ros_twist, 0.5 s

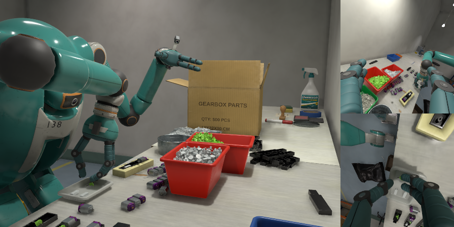R 324 -134 36, -17 -25 -95, 95 22 -22, 15, tips 0 -17 145, 12 16 147, -12 15 147. L 406 271 316, 56 -82 -7, -78 -56 27, 126, tips 0 75 145, 12 -74 147, -12 -74 147. Camera 816 -807 316, -37 91 -16, 93 38 0

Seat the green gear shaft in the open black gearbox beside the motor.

right_twist: {linear: {x: 0.008, y: -0.008, z: -0.010}, angular: {x: 0.00, y: 0.00, z: 0.00}}
right_gripper: {position: 0.015}
right_thumb: {thumb_x: 0.000, thumb_y: 0.000, thumb_z: 0.000}
right_index: {index_x: 0.000, index_y: 0.000, index_z: 0.000}
right_middle: {middle_x: 0.000, middle_y: 0.000, middle_z: 0.000}
left_twist: {linear: {x: 0.000, y: 0.000, z: 0.000}, angular: {x: 0.00, y: 0.00, z: 0.00}}
left_gripper: {position: 0.126}
left_thumb: {thumb_x: 0.000, thumb_y: 0.000, thumb_z: 0.000}
left_index: {index_x: 0.000, index_y: 0.000, index_z: 0.000}
left_middle: {middle_x: 0.000, middle_y: 0.000, middle_z: 0.000}
